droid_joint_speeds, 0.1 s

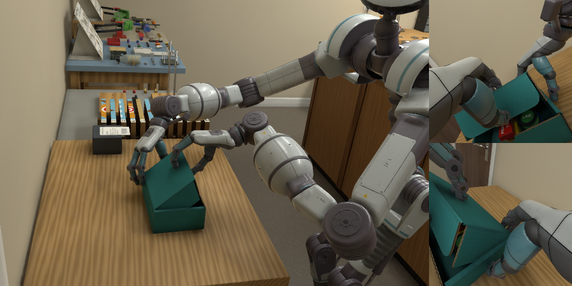R joints 65 38 -48 88 76 -52 -1, 779 -102 864, -12 35 -93, 81 57 11, 91, tips 22 2 153, 30 114 155, 6 113 155. L joints 65 29 -69 120 -13 -87 73, 689 -17 947, 50 1 -86, -86 -3 -50, 49, tips 21 -24 153, 29 -94 155, 6 -95 154. Torso joints 490. Base. Camera 949 1169 1610, -25 -87 -43, -97 24 9

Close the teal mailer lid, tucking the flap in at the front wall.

[0.00, 0.00, 0.00, 0.00, 0.00, 0.00, 0.01, 0.25, 0.000, 0.010, 0.000, -0.001, 0.015, -0.004, 0.000, -0.017, 0.000, -0.05, 0.02, -0.06, 0.00, -0.18, 0.04, 0.05, 0.72, 0.000, 0.000, 0.000, 0.000, 0.012, -0.004, 0.000, 0.000, 0.000, 0.000, 0.000, 0.000, 0.00]
